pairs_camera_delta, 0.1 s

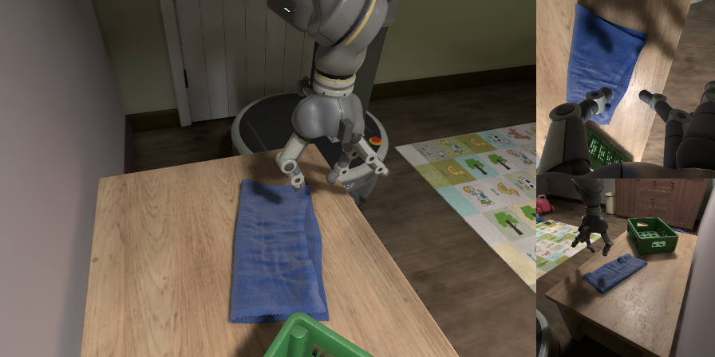R 90 -3 617, -4 75 66, 95 -18 27, 46, tips 0 -36 176, 30 125 157, 0 34 178, -30 122 159. Camera 534, 3 -74 -67

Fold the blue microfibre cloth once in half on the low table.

position x=-1 y=-12 z=+34 rotation rx=+0.7 ry=-6.8 rz=-5.9 grip=+1 thumb thumb_x=+0 thumb_y=+0 thumb_z=+0 index index_x=+0 index_y=+0 index_z=+1 middle middle_x=+0 middle_y=+0 middle_z=+0 ring ring_x=+0 ring_y=+3 ring_z=-3
